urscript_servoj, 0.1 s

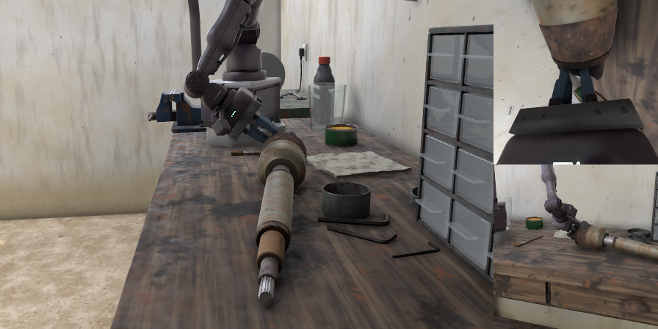R joints 54 63 -31 95 84 84 -60, 229 -360 975, 75 33 -58, -57 -14 -81, 17. Camera 626 -1290 1169, -42 87 -25, 90 43 -2
servoj([0.9508, 1.0973, -0.5358, 1.6600, 1.4602, 1.4620, -1.0510])
rq_move(208)

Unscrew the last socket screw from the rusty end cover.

servoj([0.9344, 1.0886, -0.5487, 1.6647, 1.4492, 1.4434, -1.0400])
rq_move(255)
